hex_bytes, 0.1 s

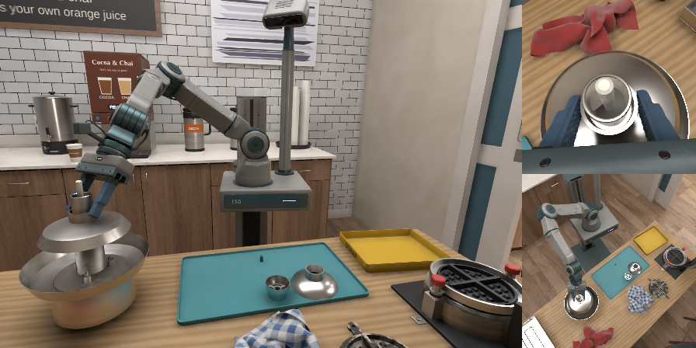R -367 223 551, -24 77 -59, -93 0 37, 55. Camera 1254, 0 25 97, 100 -1 0

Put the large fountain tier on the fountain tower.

7C180084E80080080097A
